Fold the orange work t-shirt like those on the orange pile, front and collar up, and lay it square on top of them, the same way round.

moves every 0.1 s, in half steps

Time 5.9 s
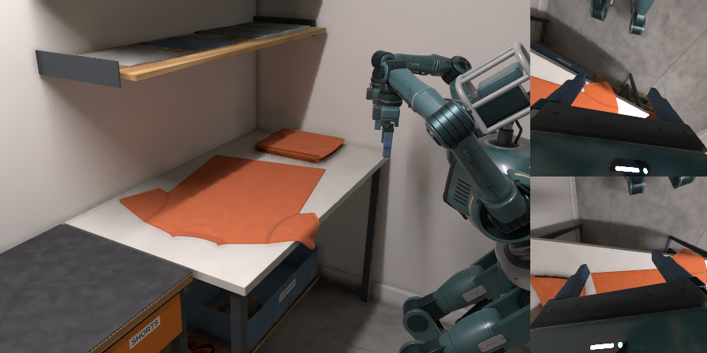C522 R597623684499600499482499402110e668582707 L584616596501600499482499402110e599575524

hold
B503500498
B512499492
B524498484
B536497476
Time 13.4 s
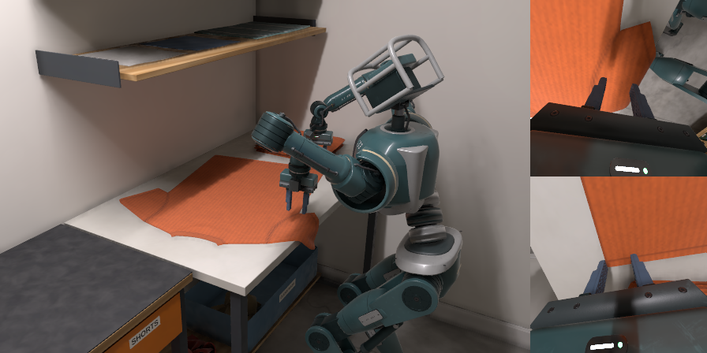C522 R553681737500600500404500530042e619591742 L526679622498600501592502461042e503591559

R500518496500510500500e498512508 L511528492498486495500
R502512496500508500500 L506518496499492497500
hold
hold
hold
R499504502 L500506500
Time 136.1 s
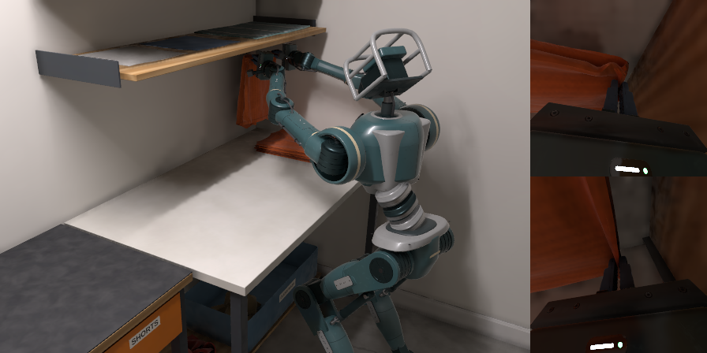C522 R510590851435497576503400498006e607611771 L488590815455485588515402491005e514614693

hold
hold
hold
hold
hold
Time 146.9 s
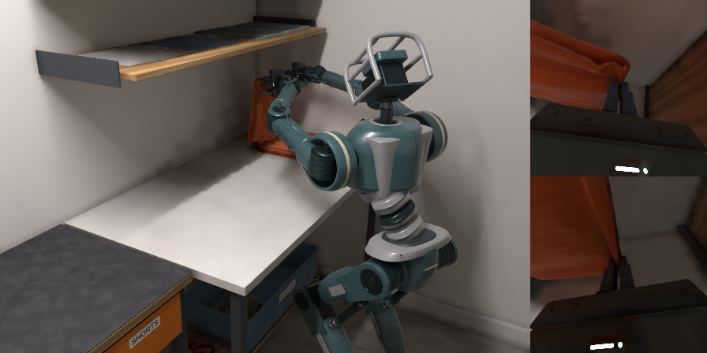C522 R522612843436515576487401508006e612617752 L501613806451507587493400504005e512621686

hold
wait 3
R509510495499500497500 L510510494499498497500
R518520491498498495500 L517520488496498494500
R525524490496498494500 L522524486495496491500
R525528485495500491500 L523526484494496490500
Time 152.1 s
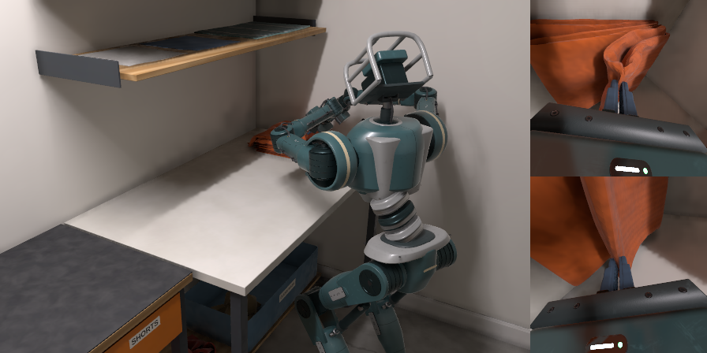C522 R569662815460571558436433538005e660619754 L547663778462566565438430536005e517640688

R527524484492498489500 L526524483492500489500
R527524486494500490500 L525522485492500489500
R525522485494500490500 L525522485492498489500e511504505
R525520485494500490500 L525520485491498491500
R525518485494500490500 L522518486493500492500
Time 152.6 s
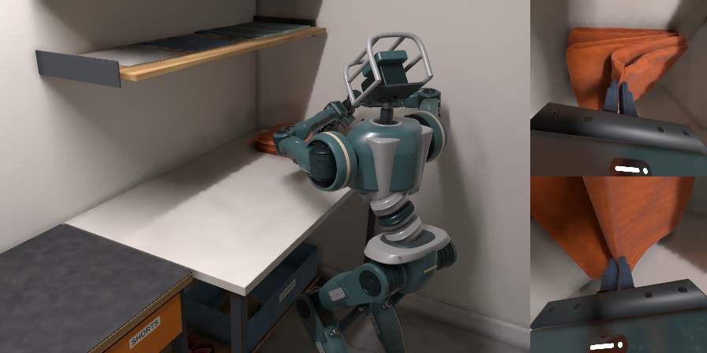C522 R576668811466578553430442541005e664620753 L554669774468574559432439540005e519642689

R522516486494500493500 L522516486494500490500
R519514487494500493500 L521514488
R519512489 L519512489495500496500
R511506494499500497500 L510508494497500496500
L504502497
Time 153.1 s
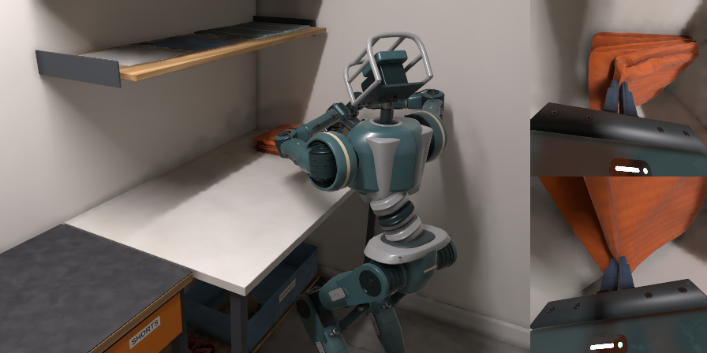C522 R581672808470581550427446543005e667621752 L559673771472578556429444543005e521644689

hold
hold
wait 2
R504500497 L505500498
R510502494499500497500 L511502494
R515504492e511494494 L515504492
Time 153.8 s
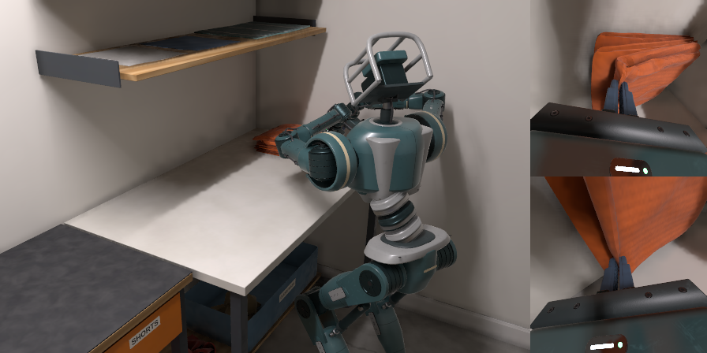C522 R582672807471582550427447543005e667621752 L560673770472578556429444542005e521645689

R516504490 L515504492
R516504490501502498500 L516504490499500497500
R518504491 L517504488
R518504491499500497500 L516504490
R516504490500500496500 L518504491498500499500
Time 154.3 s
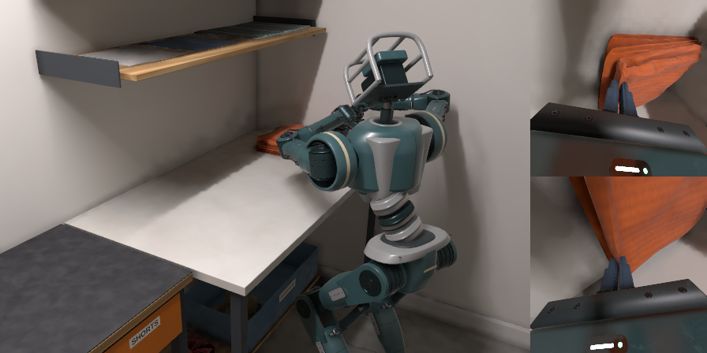C522 R586673804472582550426448543005e672621750 L565674767473578556428445542005e523646689

R515504492 L515502492
R512502493 L512502493499500497500
hold
hold
L500500500
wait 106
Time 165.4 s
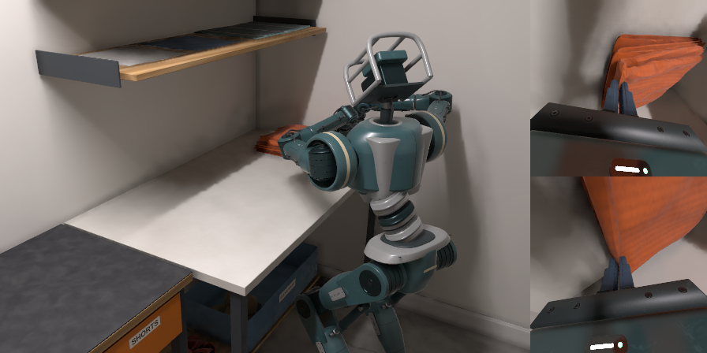C522 R588673803473582551426449543005e673622749 L567674766473579556428446543005e524646690

R500502500500500500525 L500500500500500500525
hold
hold
R500498500
hold
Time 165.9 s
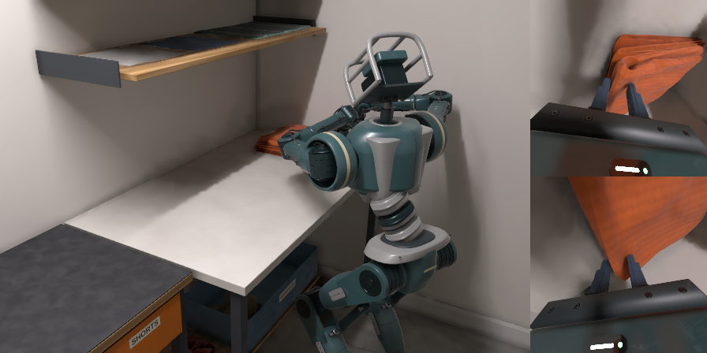C522 R588674803473582551426449544030e674622749 L567674766473579556428446543030e524646690

hold
R501496498 L502496496
R503486493 L504486491
R506476487 L504476486
R508470484 L506470483
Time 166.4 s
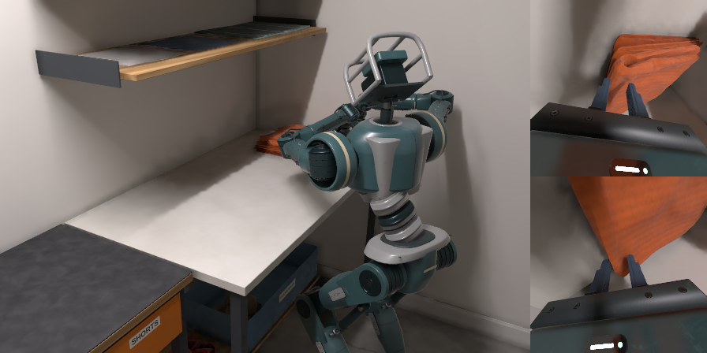C522 R589671801473582551426449543030e675621748 L567671764474579556428446543030e524645690

R508468484 L507470481
R505472485 L508472484e496472503
R505480489 L505480489
L503490495
hold
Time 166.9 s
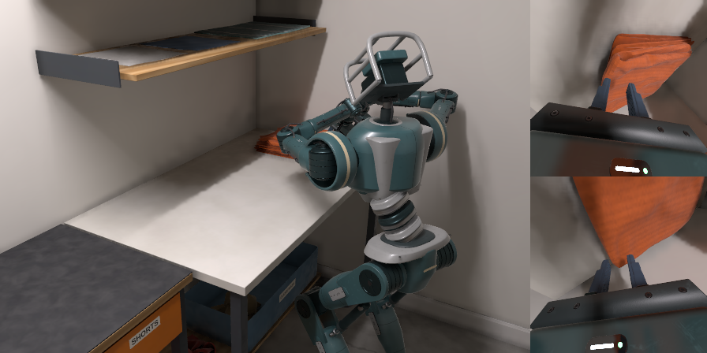C522 R591665798473582551426448543030e677620747 L569665761473579556428445543030e523641690

hold
hold
R497484496499500502500 L497484496499500502500e496478500
R494468493498498504500 L492464494500498504500e491454500
R489458490497496505500 L488450492501498507500e493446501
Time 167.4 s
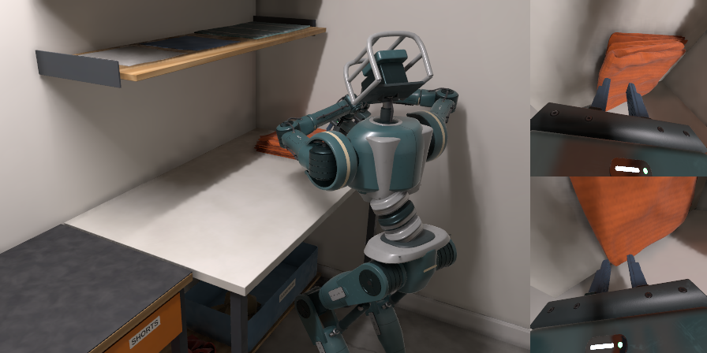C522 R590661797471582550426448543030e677619746 L568662760472578555428444542030e522636690

R487454490497496505500 L485446491499498506500e491436496
R483448490497496507500 L480440491499498506500e490426493
R481444489497496507500 L473434492499496506500e490430489
R477440492496496509500 L470432493500496509500e492428485
R475442493496496509500 L465436495501496512500e492436483
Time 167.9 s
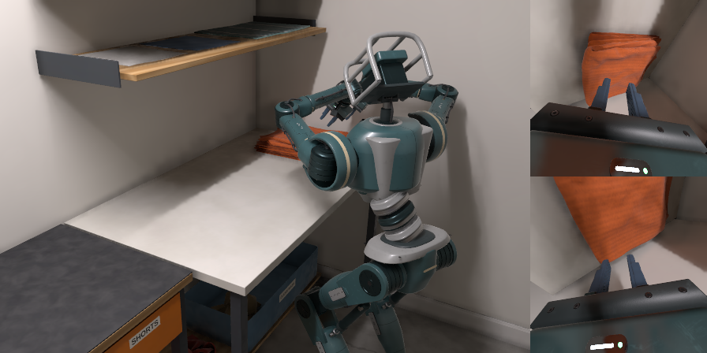C522 R585645794463581545429444542030e676615746 L561643758464576554432439540030e519617688

R470440493498494510500 L460434496501496512500e491442481
R466442493497492512500 L455436497499496511500e491442478
R462446496495494511500 L451440497501496512500e489450477
R461448499498494510500 L448444498501496512500e485464480
R461454499498494510500 L449452500500496509500e486476482
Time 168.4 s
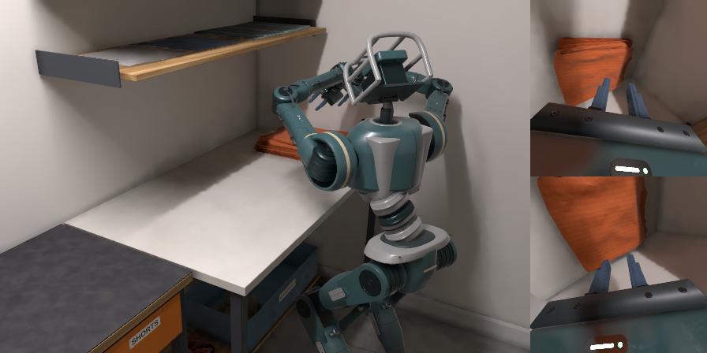C522 R575630793453578540432438540030e670610748 L548626757454571553437431537030e516603682

R462460500498494510500 L453458502501496507500
R467468500497496507500 L457464502501496507500
R473474501497498505500 L463472503501498507500
R484486501 L478484501500498504500
hold
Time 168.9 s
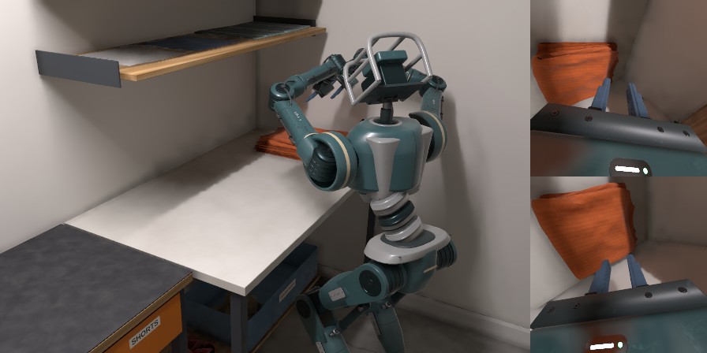C522 R568623793448577537434436539030e664607749 L538619757449568552440428535030e513599679

R500500500
hold
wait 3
L502502501
hold
hold
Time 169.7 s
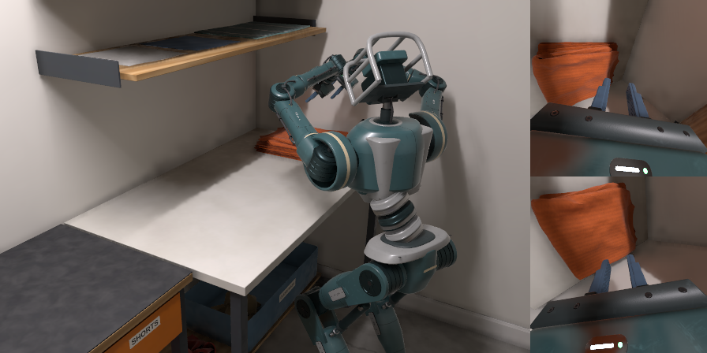C522 R568623793448577537434436539030e664607749 L539619757449568552440428535030e514600679

hold
hold
hold
hold
hold
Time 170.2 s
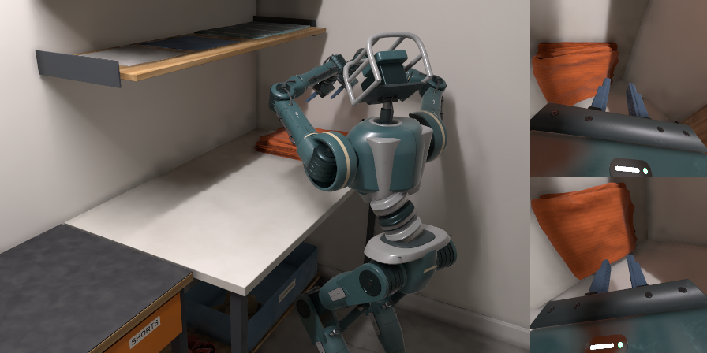C522 R568623793448577537434436539030e664607749 L539619757449568552440428535030e514600679

hold
hold
hold
hold
hold
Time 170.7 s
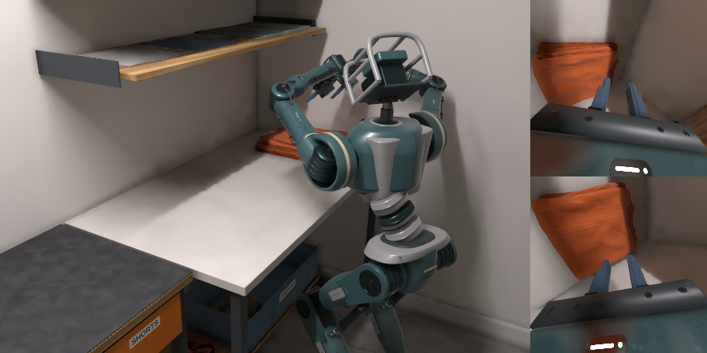C522 R568623793448577537434436539030e664607749 L539619757449568552440428535030e514600679

done
